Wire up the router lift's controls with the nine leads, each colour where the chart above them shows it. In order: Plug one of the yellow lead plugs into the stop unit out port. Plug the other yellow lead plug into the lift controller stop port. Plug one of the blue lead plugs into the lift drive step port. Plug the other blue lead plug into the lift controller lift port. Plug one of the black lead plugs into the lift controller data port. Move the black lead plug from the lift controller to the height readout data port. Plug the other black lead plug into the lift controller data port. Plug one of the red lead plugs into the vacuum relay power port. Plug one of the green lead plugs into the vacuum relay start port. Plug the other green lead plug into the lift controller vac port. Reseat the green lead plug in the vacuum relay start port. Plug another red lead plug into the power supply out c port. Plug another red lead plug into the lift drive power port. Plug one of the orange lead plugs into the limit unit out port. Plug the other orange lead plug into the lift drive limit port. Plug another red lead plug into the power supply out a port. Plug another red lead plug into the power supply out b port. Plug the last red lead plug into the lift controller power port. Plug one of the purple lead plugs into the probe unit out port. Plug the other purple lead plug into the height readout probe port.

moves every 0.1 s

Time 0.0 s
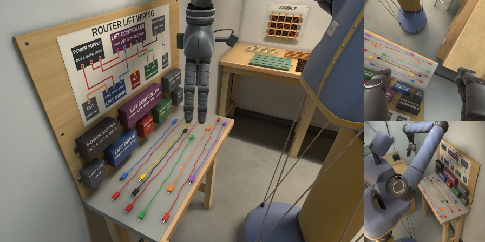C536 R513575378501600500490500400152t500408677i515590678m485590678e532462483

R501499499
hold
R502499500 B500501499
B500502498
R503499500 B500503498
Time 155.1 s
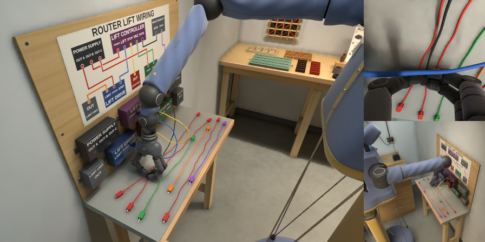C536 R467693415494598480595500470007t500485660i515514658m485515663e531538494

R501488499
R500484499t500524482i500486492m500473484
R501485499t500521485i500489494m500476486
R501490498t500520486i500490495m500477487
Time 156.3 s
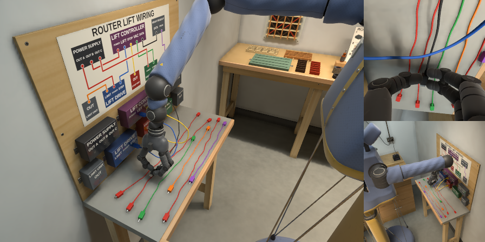C536 R476683412492598481591500459007t500485660i515514658m485515663e533533500

R549483487500517499500t500521485i500489494m500476486
R551485488499518499500t500523483i500487492m500474484e511499518
R551491495499518499500t500526481i500485491m500472483
R551495500499518499500t500527480i500484491m500471482
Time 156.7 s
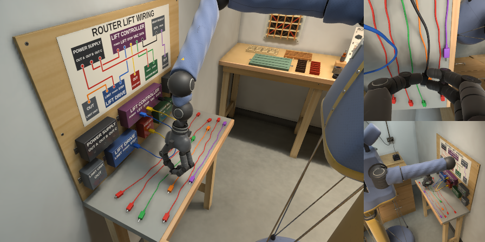C536 R498678409487598483578499437007t500485660i515514658m485515663e538532508

R550499509499518499500
R548502518499518499500t500526479i500484490e521509527
R544505527499516499500e525507532
R539506533499515499500e530508536
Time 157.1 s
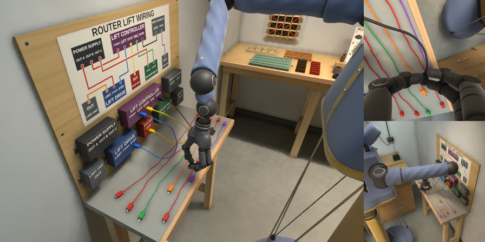C536 R517679418484597485559497420007t500485660i515514658m485515663e547535519

R533506540499514499500t500525480i500485490m500472482e535506538
R527503545500513499500t500522483i500487492m500474484
R520501548500512499500t500520486i500490494m500477487
R515498549500512499500
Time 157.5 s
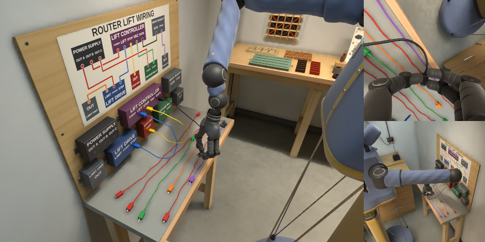C536 R527681438482597487543496410007t500485660i515514658m485515663e563537536

R509494550499513499500e545491537
R504490550499514500500e546489535
R498486550500514500500e552501535
R494483549500514500500e550501530
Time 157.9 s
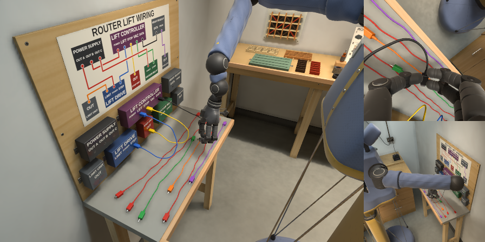C536 R528677460480597490524495403007t500485660i515514658m485515663e582535551

R489479548500515500500t500521485i500488493m500476486e541492524
R486476545500516500500e532485517
R484473543500516500500t500522484m500475485e528483514
R482472541500516500500e523483511
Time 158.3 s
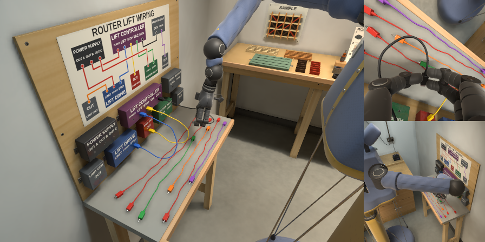C536 R522667479478597494501494400007t500485660i515514658m485515663e598529559

R482471540500516500500e522483509
R481469539500517500500e519481507
R481468538500516500500e517484506
R480465537500516500500t500523483i500487492m500474484e515483505
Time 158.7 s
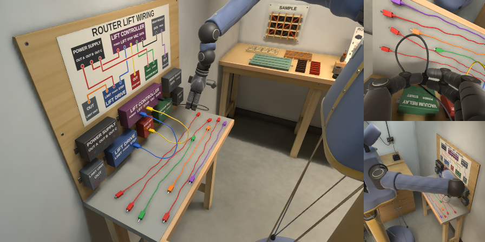C536 R514654497477597498478493403007t500485660i515514658m485515663e606522562

R481465536500516501500t500524481i500486491m500473483e512484503
R482468534500515500500e511486503
R480472530500512500500e505490501
R481480525500509500500t500524482i500486492m500473484e500493499
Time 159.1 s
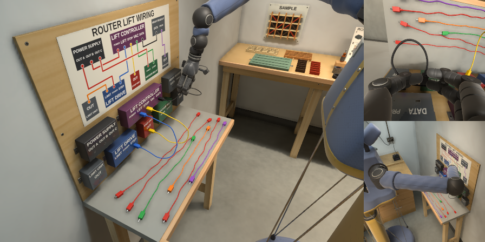C536 R505642511477597501459491409007t500485660i515514658m485515663e610515563

R484489515501505500500t500522484i500488493m500475485e496496498
R489496507501502500500e496501499
R494499502t500521486i500489494m500476487e496503499
Re499502500
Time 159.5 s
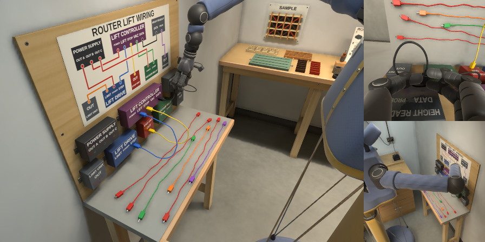C536 R501641515477597502456492411007t500485660i515514658m485515663e608514562

hold
hold
hold
hold
R499498500497497501500
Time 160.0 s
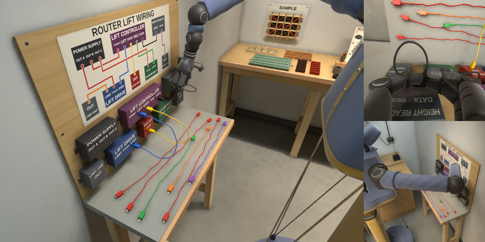C536 R501641514477597503456492410007t500485660i515514659m485515664e608514562

R498498502493495502500
R497498505490493502500t500522484i500488493m500475485
R495498506490492502500t500523483i500487492m500474484
R494498504493495502500t500524481i500486491m500473483
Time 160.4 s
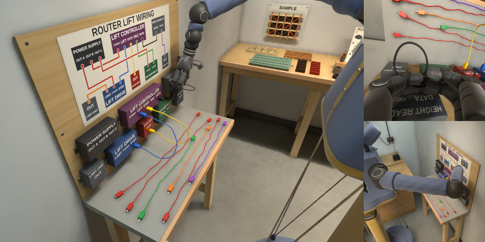C536 R499641516475596489465480408007t500485660i515514659m485515664e615517564

R494498502
R494498501499500500500t500524482
R494498501
R494499502t500525480i500485491m500472482
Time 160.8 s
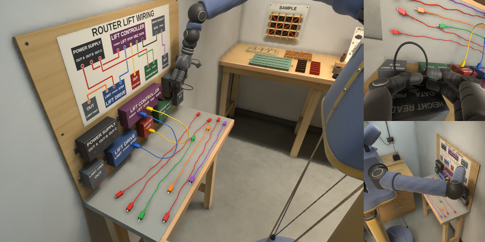C536 R497640517474596485467477409006t500485660i515514658m485515663e615518565

R492500504t500527479i500483490m500470481e494499498
R490501504
R488500505t500527479
R490500502t500525481i500494497m500466478
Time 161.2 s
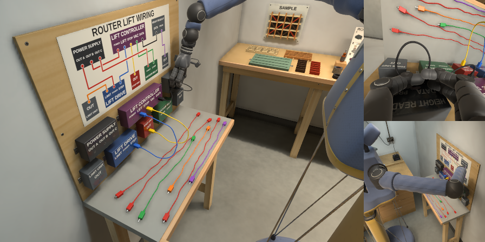C536 R496640518474596485467477409000t500489658i515502652m485518665e613517564

hold
R493501501
R496501499
R498501498
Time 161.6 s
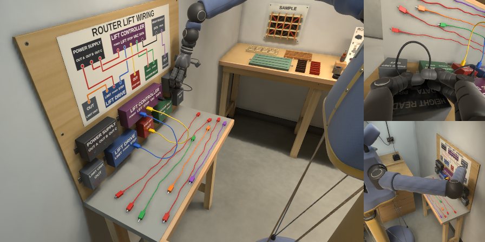C536 R496640519474595485467477408000t500489658i515502653m485518665e614517564

R500501497
R500501496
hold
hold
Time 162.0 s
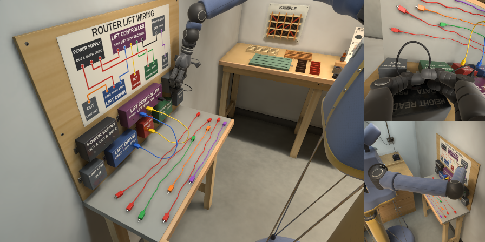C536 R496640518474595485467477409000t500489658i515502653m485518665e615518565

hold
R499500497t500522483i500497498m500471482
R500500497t500509492i500506503m500482488
R500499497502501499500t500493498i500517506m500499493
R501499497503502499500t500487501i500520507m500505495
R502497497504503499500t500486501m500506495
